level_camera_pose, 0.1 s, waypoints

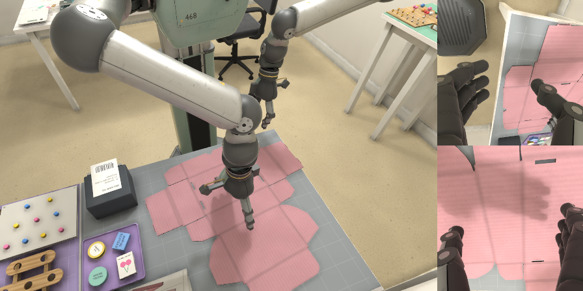R 34 631 326, -1 100 0, -45 0 89, 126, tips 0 -75 145, 23 74 147, 0 74 147, -23 74 147. L 124 608 626, -12 96 -24, 42 -17 -89, 57, tips 0 38 145, 23 -37 146, 0 -37 146, -23 -37 146. Base. Camera 686, -2 77 64, 100 2 0
R509658331499600500455500589126t500500500i500500500m500500500r500500500 L531652406488596476542483411057t500500500i500500500m500500500r500500500 B500500500

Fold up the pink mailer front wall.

R508658331 L528657410488596476544484412059t500502500i500499500m500499500r500499500
